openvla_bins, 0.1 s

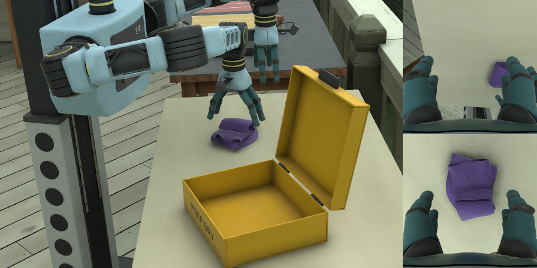R 91 -49 1732, 6 90 43, -89 -15 43, 112, tips 18 -66 131, 19 67 131, -19 67 131, -19 -66 131. L 182 -179 1840, 6 90 43, 6 43 -90, 112, tips 19 66 131, 19 -66 131, -19 -66 131, -19 66 131. Base. Camera 1572, -6 -90 -43

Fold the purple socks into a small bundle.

128 135 132 128 128 128 255 128 128 128 128 128 128 128 128 128 128 128 128 128 128 128 128 128 128 255 128 128 128 128 128 128 128 128 128 128 128 128 128 128 128
